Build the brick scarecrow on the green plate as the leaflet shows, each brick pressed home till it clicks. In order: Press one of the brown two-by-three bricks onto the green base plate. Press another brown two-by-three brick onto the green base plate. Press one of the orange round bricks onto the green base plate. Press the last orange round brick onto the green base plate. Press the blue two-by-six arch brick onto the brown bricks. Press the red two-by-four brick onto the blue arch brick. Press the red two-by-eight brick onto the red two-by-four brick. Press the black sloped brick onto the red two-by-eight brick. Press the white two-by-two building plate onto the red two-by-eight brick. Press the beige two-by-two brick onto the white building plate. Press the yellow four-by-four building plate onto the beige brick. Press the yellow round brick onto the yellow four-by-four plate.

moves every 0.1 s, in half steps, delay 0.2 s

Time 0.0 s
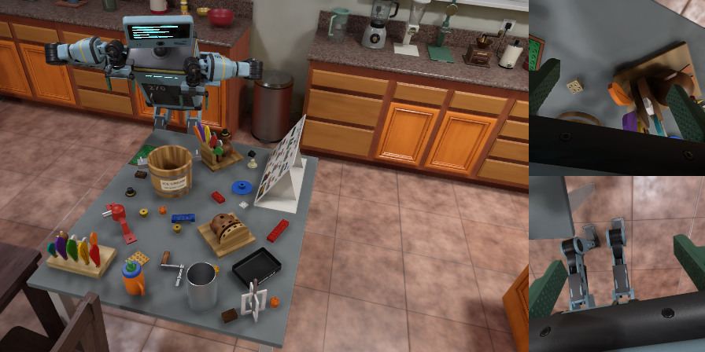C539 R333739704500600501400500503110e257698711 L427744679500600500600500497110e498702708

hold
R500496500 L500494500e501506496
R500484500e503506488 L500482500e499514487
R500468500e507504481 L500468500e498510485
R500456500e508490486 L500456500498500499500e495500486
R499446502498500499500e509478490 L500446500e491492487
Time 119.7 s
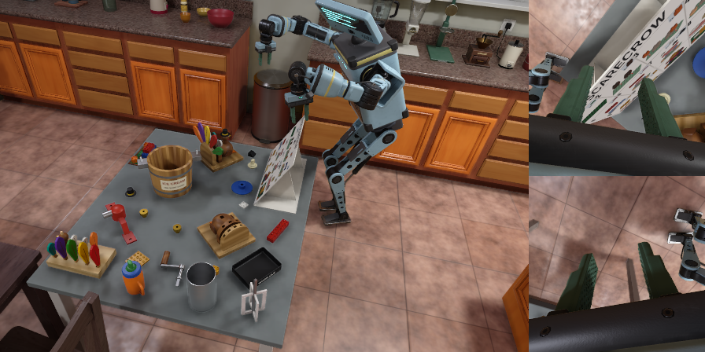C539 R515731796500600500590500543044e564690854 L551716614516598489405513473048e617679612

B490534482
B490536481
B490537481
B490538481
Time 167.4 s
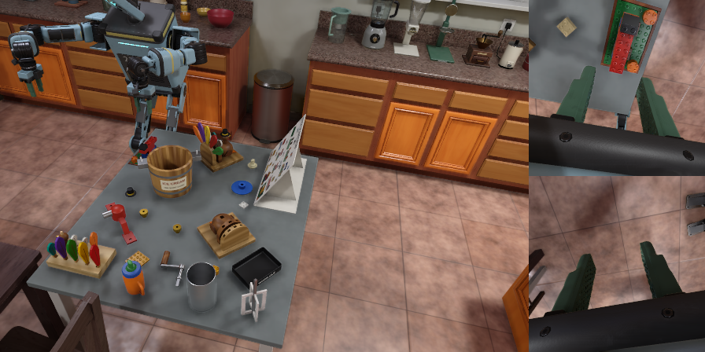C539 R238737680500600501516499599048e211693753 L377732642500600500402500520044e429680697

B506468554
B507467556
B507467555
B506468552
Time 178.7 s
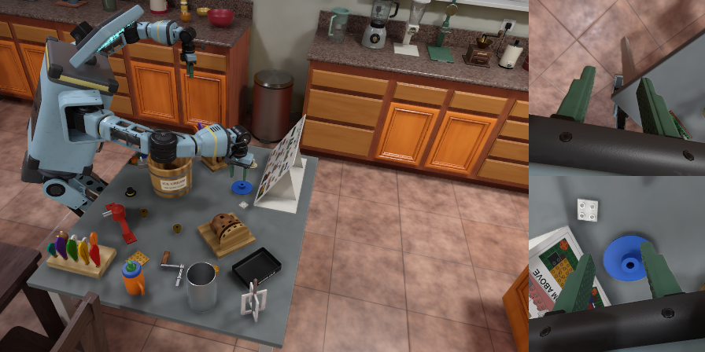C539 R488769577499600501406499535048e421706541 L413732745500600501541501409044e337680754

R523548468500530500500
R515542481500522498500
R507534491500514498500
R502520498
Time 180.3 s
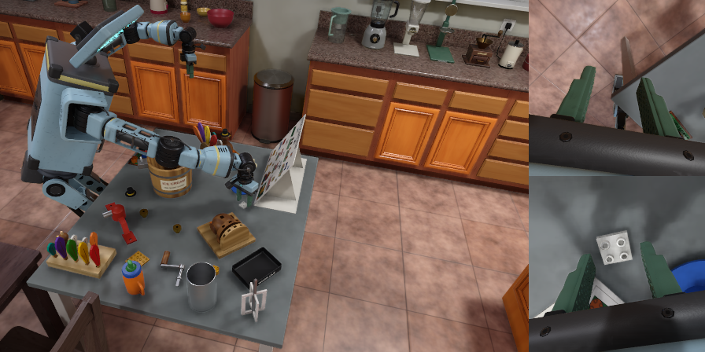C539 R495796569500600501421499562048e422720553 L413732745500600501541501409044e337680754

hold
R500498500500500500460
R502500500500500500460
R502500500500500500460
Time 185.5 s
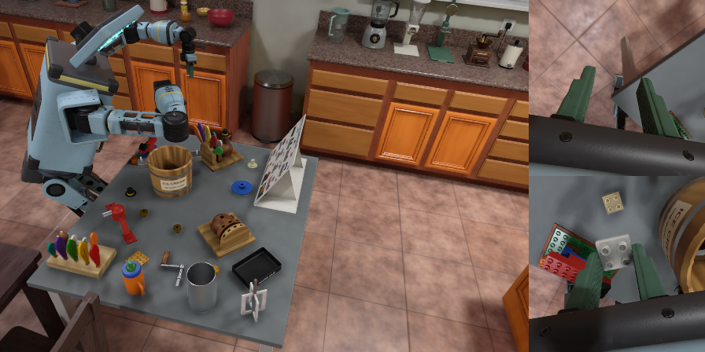C539 R399754640501600498556498417031e427701569 L413732745500600501541501409044e337680754

R453526536500464500500e496508560
R455528536500464500500
R455528534500462500500
R457528531500462502500
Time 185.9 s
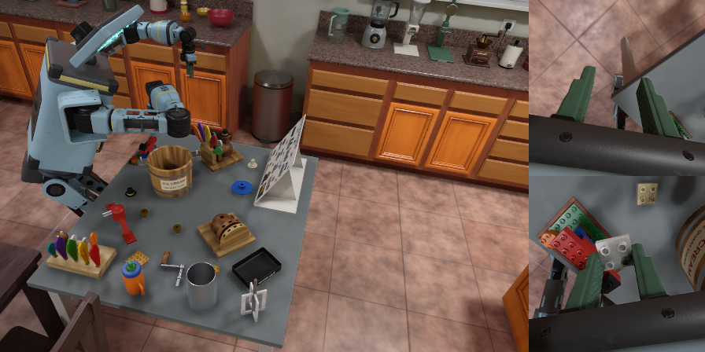C539 R389759648501600498577498437031e427704582 L413732745500600501541501409044e337680754

R460530529500464502500
R469534523500466500500
R477536518500470500500
R487536510500480500500
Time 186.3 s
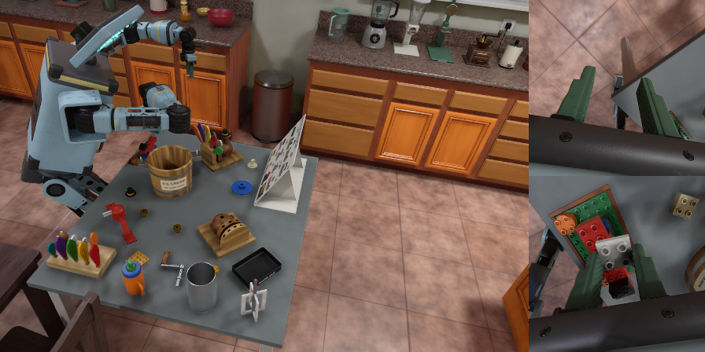C539 R379766655501600498592499461031e425708593 L413732745500600501541501409044e337680754

R494532503500490500500
R500520500
hold
hold
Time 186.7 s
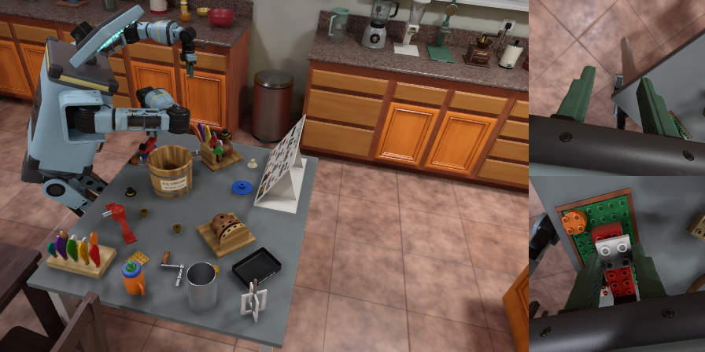C539 R376774657501600498597498476031e423712597 L413732745500600501541501409044e337680754

hold
R494506501500500502500
R490512504501502506500
R493512505
R499510504
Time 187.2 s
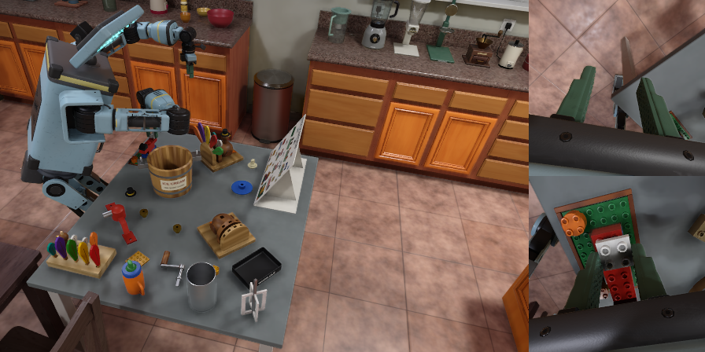C539 R376775657501600498597499477031e423713597 L413732745500600501541501409044e337680754

R500510502
R500510500
R500512500
hold
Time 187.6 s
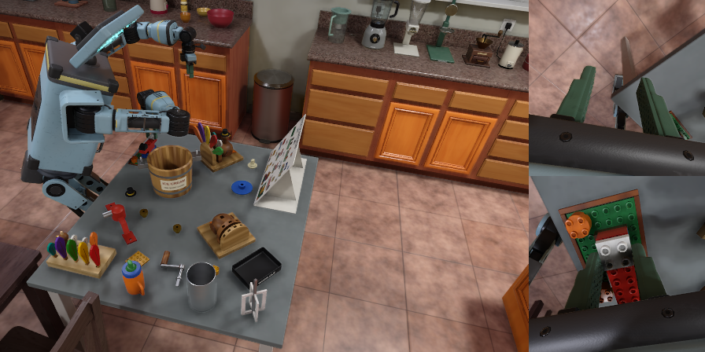C539 R375776658498600499597501476031e422715597 L413732745500600501541501409044e337680754

hold
hold
hold
R500506500
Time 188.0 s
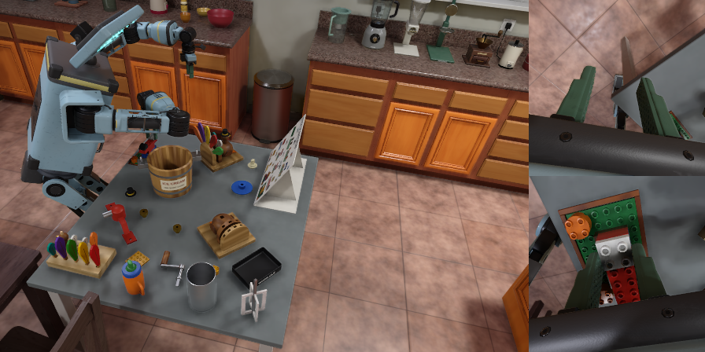C539 R375777658498600499597501476031e422715597 L413732745500600501541501409044e337680754

R500508498
R500510498
R500514498
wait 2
R500508498
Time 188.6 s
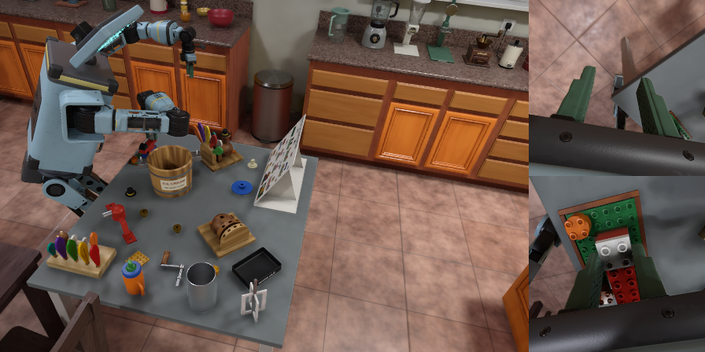C539 R375778658499600499597501476031e422715598 L413732745500600501541501409044e337680754

R500504498
R500502498
R500498500
hold
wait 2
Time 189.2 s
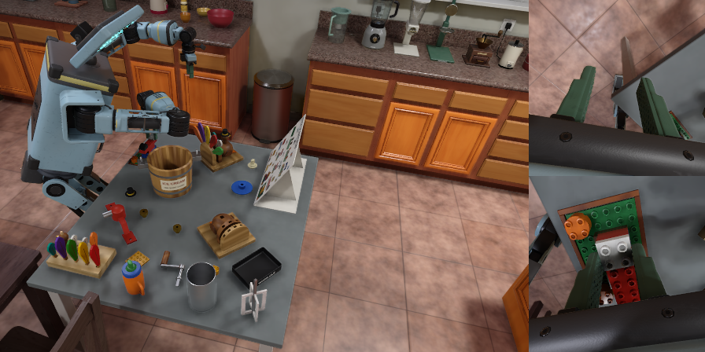C539 R375778658499600499597501476031e422715598 L413732745500600501541501409044e337680754

hold
R500498498500500500513
hold
R502500500
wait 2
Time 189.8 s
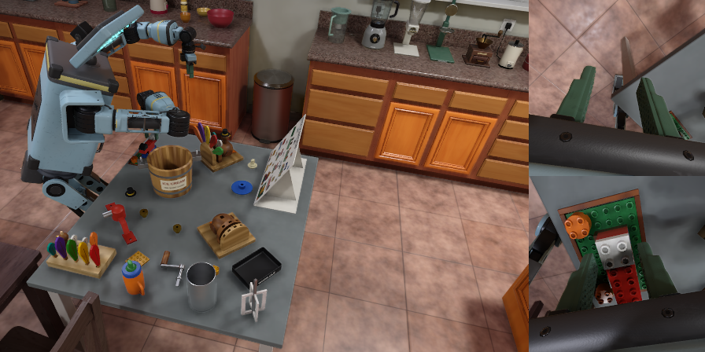C539 R375777658499600499597501476044e422715597 L413732745500600501541501409044e337680754

hold
R498482500e502482502
R500464500500502500500
R513458494498512500500
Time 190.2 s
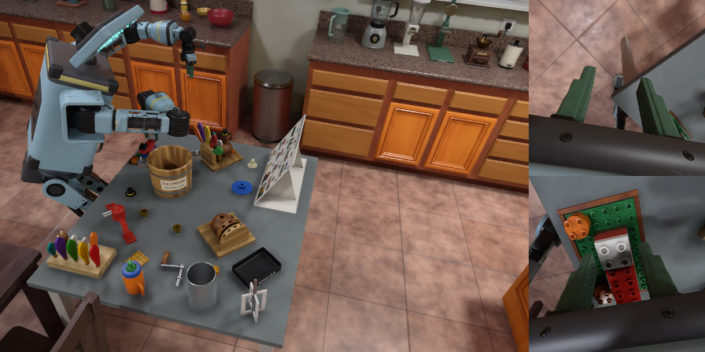C539 R375777658499600499597501476044e422715597 L413732745500600501541501409044e337680754

R528466485496524503500
R545480478498530502500
R558500470496532503500
R569514464496534503500
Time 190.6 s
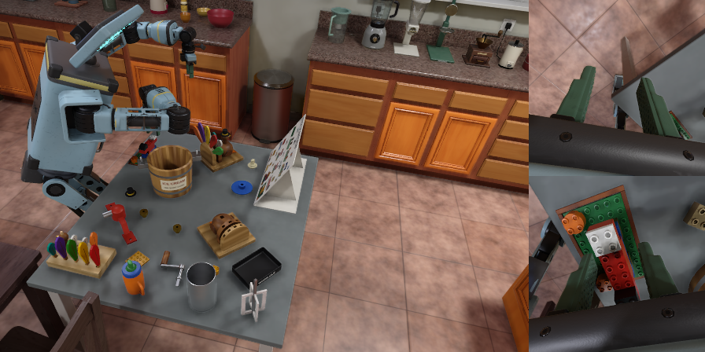C539 R379769656498600498593501464044e424710595 L413732745500600501541501409044e337680754

R573522462496536501504
R573526462496534501500
R569530464494534501500
R560536470494532501500e500510462
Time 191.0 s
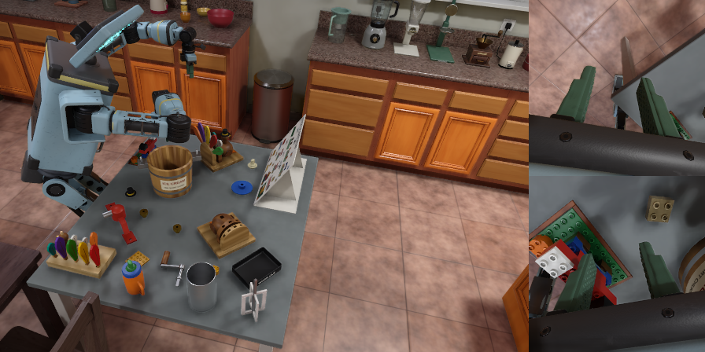C539 R394772648495600496581501441048e426711581 L413732745500600501541501409044e337680754

R549540476496530501500e499510470
R532538485498522500500
R513532492498514498500
R504520497
